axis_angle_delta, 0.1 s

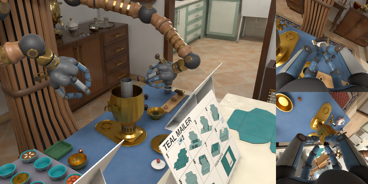R 564 -221 1037, 10 60 -79, 21 76 61, 34, tips 0 -27 179, 26 0 179, 0 26 179, -26 0 179. L 595 238 908, -85 -11 -52, -52 35 77, 5, tips 0 15 176, 9 2 175, -1 -9 175, -13 -1 177. Base. Camera 1297 -897 1504, -50 74 -45, 83 55 -2

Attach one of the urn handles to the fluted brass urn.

right position: -1.5 5.4 -0.1; rotation: 0.52 -0.63 0.57 8.4; gripper: 3.3; thumb: 0.0 0.0 0.0; index: -0.1 0.0 0.0; middle: 0.0 -0.1 0.0; ring: 0.1 0.0 0.0
left position: -1.3 -1.2 1.3; rotation: -0.29 0.29 0.91 9.9; gripper: 0.0; thumb: -0.1 -0.7 -0.4; index: -1.0 -0.2 -0.7; middle: 0.0 1.1 -0.7; ring: 1.4 0.2 -0.8
base: 0.0 0.0 0.0
